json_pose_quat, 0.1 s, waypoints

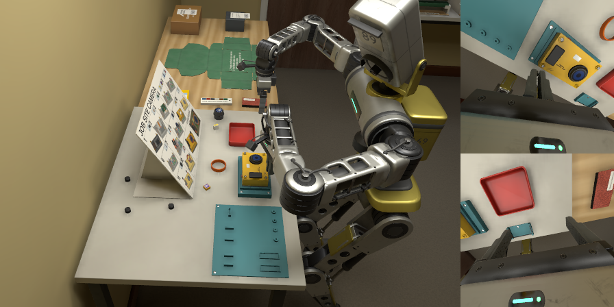R 363 -270 124, 1 0 -100, 1 -100 0, 110. L 342 78 106, 0 0 -100, 34 -94 0, 5. Base. Camera 476 947 942, 0 -75 -67, -100 -3 4
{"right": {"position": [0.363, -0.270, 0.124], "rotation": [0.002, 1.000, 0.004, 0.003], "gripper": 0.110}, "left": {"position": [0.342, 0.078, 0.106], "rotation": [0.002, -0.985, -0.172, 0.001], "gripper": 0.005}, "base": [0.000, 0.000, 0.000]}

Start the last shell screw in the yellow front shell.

{"right": {"position": [0.362, -0.270, 0.125], "rotation": [0.000, 1.000, 0.000, 0.000]}, "left": {"position": [0.347, 0.023, 0.108], "rotation": [-0.002, -0.939, -0.345, -0.001], "gripper": 0.000}}
